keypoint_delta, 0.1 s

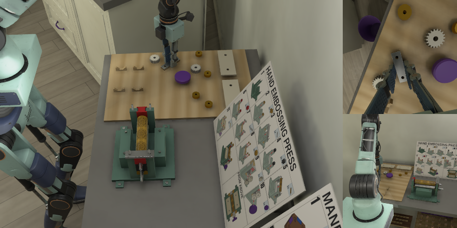R -38 1013 1144, -1 100 0, 67 0 -75, 21. Base. Camera 1046, -3 76 65, 100 3 0

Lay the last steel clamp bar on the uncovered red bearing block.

R500493499507500492492500508 B500500500
